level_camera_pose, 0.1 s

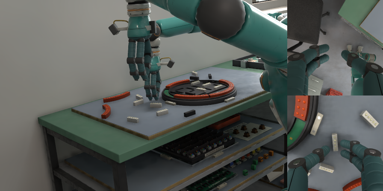R 6 402 1404, -2 100 -7, -34 -7 -94, 20, tips 0 -19 145, 12 18 147, -12 18 147. L -21 224 1002, -2 100 -5, 34 5 94, 24, tips 0 21 145, 12 -20 146, -12 -20 146. Base. Camera 463, -2 27 96, 100 9 0
R501600601498600493466493406020t500500500i500500500m500500500 L495556501498600495534505594024t500500500i500500500m500500500 B500500500

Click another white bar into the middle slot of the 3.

R501601601498600493466493406021 L495556501498600495534505594023
